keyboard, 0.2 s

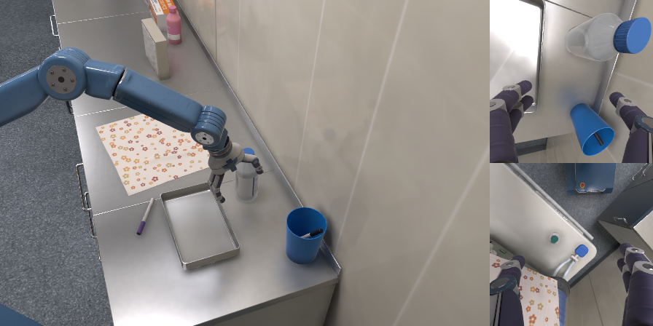R -416 690 178, 0 100 0, 41 0 91, 126, tips 0 -75 146, 12 74 147, -12 74 147. L 11 895 845, 31 94 14, 83 -34 45, 108, tips 0 63 145, 12 -62 147, -12 -62 147. Camera 1052, 2 70 72, 100 -3 0

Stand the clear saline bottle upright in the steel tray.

L> a4 f2 w3 i6 e5 j1
